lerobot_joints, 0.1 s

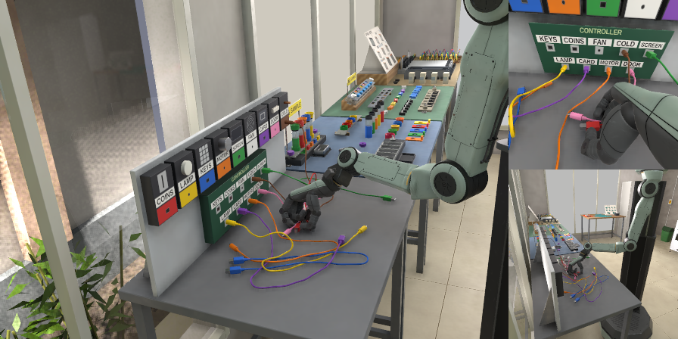R joints 74 4 85 39 -63 -15, 366 -414 853, 42 30 -86, 53 -85 -4, 13, tips 23 33 129, 23 78 131, 8 52 89, -13 48 82. Torso joints 781. Base. Camera 825 767 1550, -26 -89 -36, -95 31 -8
{"j1.pos": 74.2, "j2.pos": 3.7, "j3.pos": 84.6, "j4.pos": 38.7, "j5.pos": -62.8, "j6.pos": -15.5, "grip.pos": 11, "thumb_x.pos": 23.1, "thumb_y.pos": 33.4, "thumb_z.pos": 128.8, "index_x.pos": 23.2, "index_y.pos": 78.4, "index_z.pos": 130.6, "middle_x.pos": 8.3, "middle_y.pos": 52.3, "middle_z.pos": 89.2, "ring_x.pos": -13.5, "ring_y.pos": 47.8, "ring_z.pos": 82.1, "t1.pos": 781.1, "forward.pos": 0.0, "left.pos": 0.0, "turn_left.pos": 0.0}

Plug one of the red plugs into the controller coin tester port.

{"j1.pos": 74.5, "j2.pos": 3.6, "j3.pos": 84.3, "j4.pos": 39.6, "j5.pos": -62.9, "j6.pos": -16.5, "grip.pos": 11, "thumb_x.pos": 19.2, "thumb_y.pos": 33.4, "thumb_z.pos": 128.9, "index_x.pos": 23.2, "index_y.pos": 78.1, "index_z.pos": 130.3, "middle_x.pos": 8.3, "middle_y.pos": 53.1, "middle_z.pos": 88.5, "ring_x.pos": -13.5, "ring_y.pos": 48.9, "ring_z.pos": 81.5, "t1.pos": 780.8, "forward.pos": -0.1, "left.pos": 0.0, "turn_left.pos": 0.0}
